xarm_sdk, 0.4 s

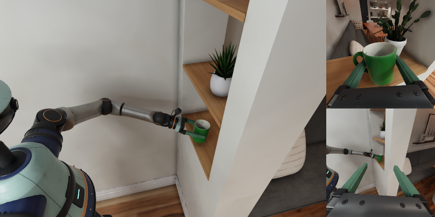R 436 -342 342, 40 90 -16, 90 -42 -11, 80. L 691 246 81, 89 -36 -26, -34 -93 12, 78. Camera 384 -363 800, 14 75 -65, 98 -21 -4
right.set_servo_cartesian([436.1, -342.0, 342.5, -146.1, -78.8, 31.8])
right.set_gripper_position(850)
left.set_servo_cartesian([691.3, 245.9, 81.0, 155.7, -73.4, 3.1])
left.set_gripper_position(829)

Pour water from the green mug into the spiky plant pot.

right.set_servo_cartesian([435.5, -342.1, 342.6, -146.0, -78.8, 31.7])
left.set_servo_cartesian([682.4, 149.6, 89.8, 141.9, -60.8, 10.3])
left.set_gripper_position(584)
